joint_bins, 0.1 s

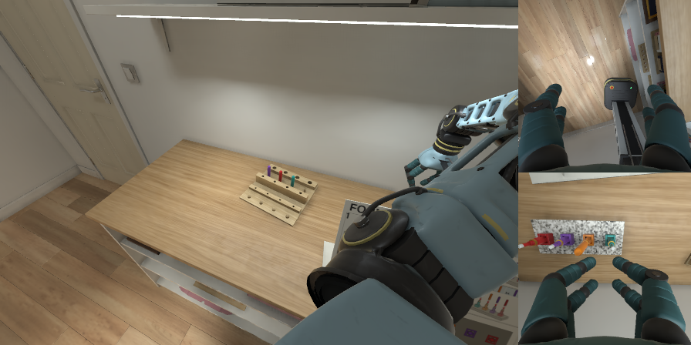R joints 31 127 -93 71 -34 60 83, 55 -743 184, 1 0 -100, 91 40 1, 21, tips 19 -19 131, 19 19 131, -19 19 131, -19 -18 131. L joints 116 42 -101 86 -71 98 -47, 503 212 343, 0 0 -100, 0 -100 0, 112, tips 19 66 131, 19 -66 131, -19 -66 131, -19 66 131. Torso joints 726. Base. Head -46 41. Camera 103 -65 635, 53 -54 -66, -72 -70 -1

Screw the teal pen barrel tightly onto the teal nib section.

130 127 126 126 129 129 126 49 128 128 128 128 128 128 128 128 128 128 128 128 129 129 128 131 128 128 130 255 128 128 128 128 128 128 128 128 128 128 128 128 128 142 134 128 128 128
